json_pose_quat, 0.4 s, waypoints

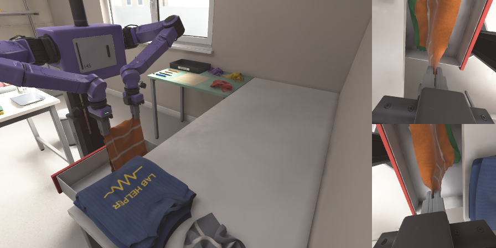R 333 -157 929, 0 0 -100, 100 3 0, 3. L 327 23 928, 0 0 -100, -100 -3 0, 6. Base. Camera 1077 -551 1416, -52 69 -50, 80 61 0
{"right": {"position": [0.333, -0.157, 0.929], "rotation": [0.000, 0.695, 0.719, 0.000], "gripper": 0.003}, "left": {"position": [0.327, 0.023, 0.928], "rotation": [0.001, -0.718, 0.696, 0.001], "gripper": 0.006}, "base": [0.000, 0.000, 0.000]}

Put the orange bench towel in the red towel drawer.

{"right": {"position": [0.235, -0.160, 0.819], "rotation": [-0.001, 0.695, 0.719, 0.000], "gripper": 0.000}, "left": {"position": [0.230, 0.020, 0.819], "rotation": [0.000, -0.718, 0.696, 0.001], "gripper": 0.004}}
